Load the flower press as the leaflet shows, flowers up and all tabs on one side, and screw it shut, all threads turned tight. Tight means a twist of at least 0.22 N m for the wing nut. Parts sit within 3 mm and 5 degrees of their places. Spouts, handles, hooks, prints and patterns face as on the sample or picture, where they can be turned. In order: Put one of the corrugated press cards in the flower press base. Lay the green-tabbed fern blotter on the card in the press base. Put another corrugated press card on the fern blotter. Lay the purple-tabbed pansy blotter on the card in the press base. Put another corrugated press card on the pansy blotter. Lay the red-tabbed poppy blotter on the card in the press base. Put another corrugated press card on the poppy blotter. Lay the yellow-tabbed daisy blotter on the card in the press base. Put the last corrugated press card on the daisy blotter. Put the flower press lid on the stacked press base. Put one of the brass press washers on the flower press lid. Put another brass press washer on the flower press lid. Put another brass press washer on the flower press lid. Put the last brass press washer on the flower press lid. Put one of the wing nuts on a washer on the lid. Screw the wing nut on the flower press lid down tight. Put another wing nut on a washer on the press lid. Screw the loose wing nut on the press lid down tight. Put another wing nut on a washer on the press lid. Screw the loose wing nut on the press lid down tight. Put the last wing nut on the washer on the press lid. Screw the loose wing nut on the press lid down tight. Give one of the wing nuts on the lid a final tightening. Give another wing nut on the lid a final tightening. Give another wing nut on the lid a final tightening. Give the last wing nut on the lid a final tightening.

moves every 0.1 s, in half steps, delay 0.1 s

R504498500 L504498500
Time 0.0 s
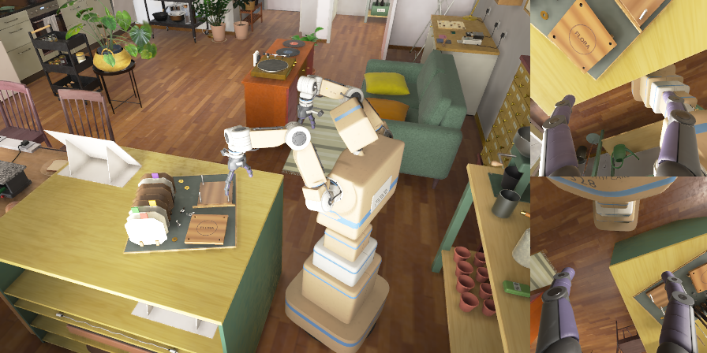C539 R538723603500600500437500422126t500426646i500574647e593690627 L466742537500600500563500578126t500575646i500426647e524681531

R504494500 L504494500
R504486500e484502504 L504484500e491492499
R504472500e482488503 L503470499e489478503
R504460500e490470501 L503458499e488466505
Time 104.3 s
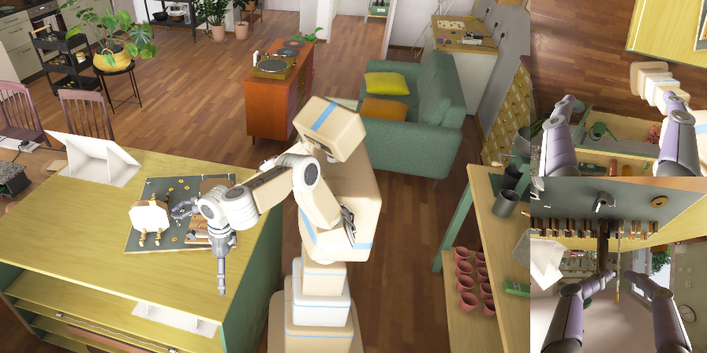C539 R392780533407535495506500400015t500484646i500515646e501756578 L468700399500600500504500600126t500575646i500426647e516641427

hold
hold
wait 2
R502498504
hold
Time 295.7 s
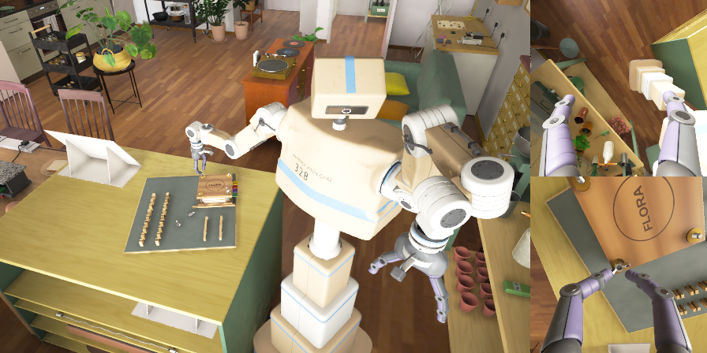C539 R412781611500600501473501404018t500483646i500517647e464716568 L564657352500600500431500573126t500575646i500426647e579598404

R502496501497376501500e498484520
R502498501499376502500
R503510499500372500500
R503518499500382500500
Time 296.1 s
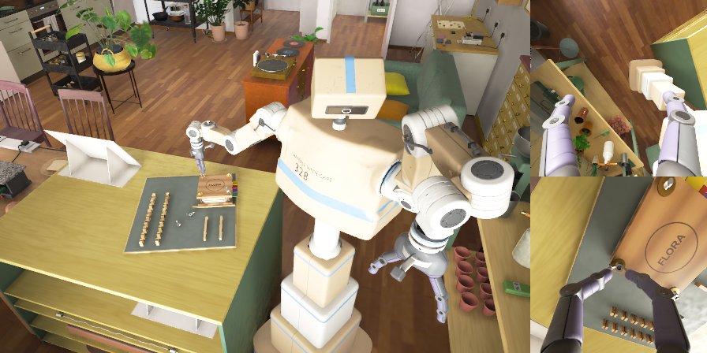C539 R412781611500600500558500419018t500483646i500517647e464713572 L564657352500600500431500573126t500575646i500426647e579598404

R504514500500424500500
R504502500499472502500
hold
R503496499
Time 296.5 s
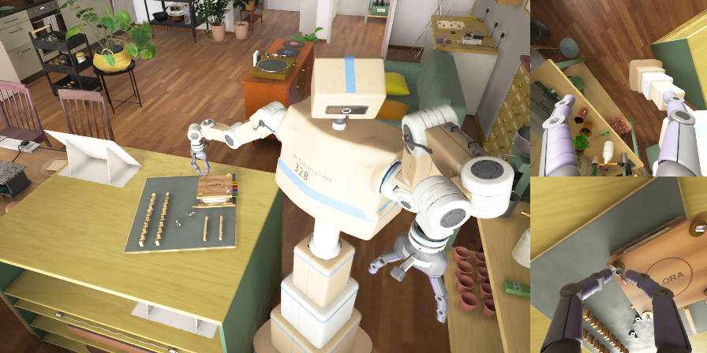C539 R412784611500600500588500453018t500483646i500517647e464709577 L564657352500600500431500573126t500575646i500426647e579598404

R503498499500510500500
R503504499500550500500
R503510499500596500500
R503508499500622500500
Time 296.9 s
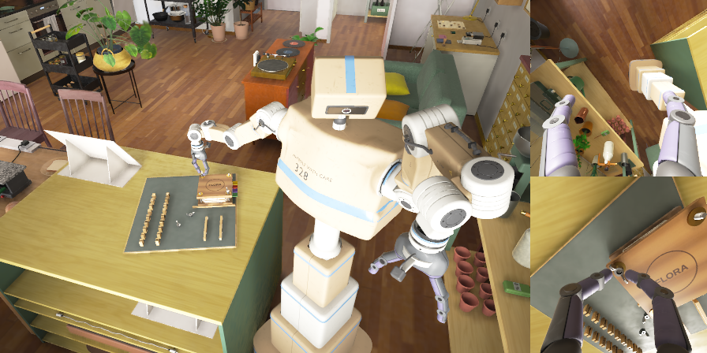C539 R412785611500600500575500434018t500483646i500517647e464709577 L564657352500600500431500573126t500575646i500426647e579598404

R503502499500626500500
R503498499502624501500i500499499
R503498499502624501500
R503498499500624500500t500500499
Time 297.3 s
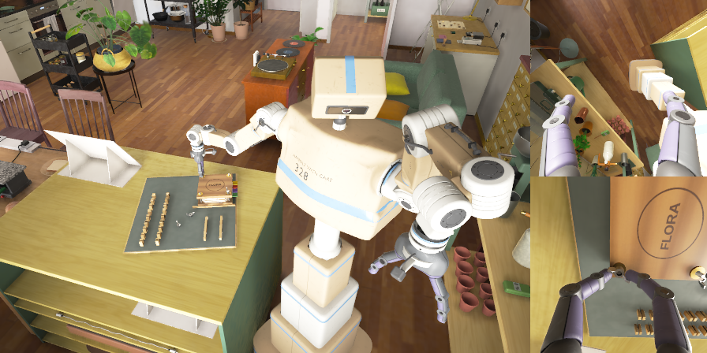C539 R412786611500600500496500400019t500482646i500518647e464714571 L564657352500600500431500573126t500575646i500426647e579598404

R503498499500628500500
R502498501501624498500t500501499
R502496501501626498500e481494482
R502496501500624500500t500501500i500499500
